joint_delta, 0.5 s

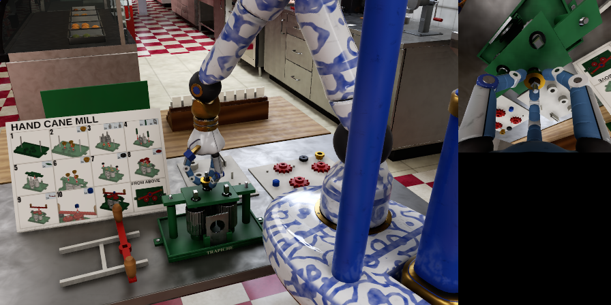R joints -33 19 -6 126 2 33 22, 389 168 153, 4 0 -100, 100 7 4, 27, tips 0 -22 145, 19 10 145, -18 10 146. Torso joints 581. Base. Camera -417 630 689, 75 -49 -44, -55 -83 -1

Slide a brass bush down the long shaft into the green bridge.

R481502492518482464526485t500516493i480489489m520489488 B500500500
